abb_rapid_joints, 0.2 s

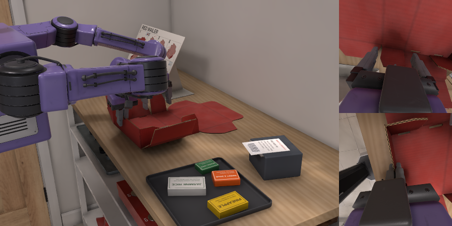R joints 85 5 78 85 -71 -73 14, 447 126 46, 2 26 -97, 100 -7 0, 7. L joints 92 23 66 55 -50 -85 -40, 641 202 44, 0 0 -100, -100 7 0, 94. Torso joints 797. Base. Camera -72 -1025 596, 49 78 -39, 84 -54 -3
T_ROB_R: MoveAbsJ [85.4,5.5,78.1,84.9,-71.3,-73.4,14.1], vmax, fine, tool0;
T_ROB_R: g_MoveTo 7.2;
T_ROB_L: MoveAbsJ [91.8,23.0,65.8,55.2,-50.0,-85.4,-40.0], vmax, fine, tool0;
T_ROB_L: g_MoveTo 94.0;
Set_torso [796.6];
Set_base [0.0,0.0,0.0];

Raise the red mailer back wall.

T_ROB_R: MoveAbsJ [85.0,5.4,78.0,84.3,-71.5,-73.1,14.0], vmax, fine, tool0;
T_ROB_R: g_MoveTo 5.7;
T_ROB_L: MoveAbsJ [91.7,22.7,65.9,54.7,-50.0,-85.3,-40.1], vmax, fine, tool0;
Set_base [-0.1,0.0,0.0];
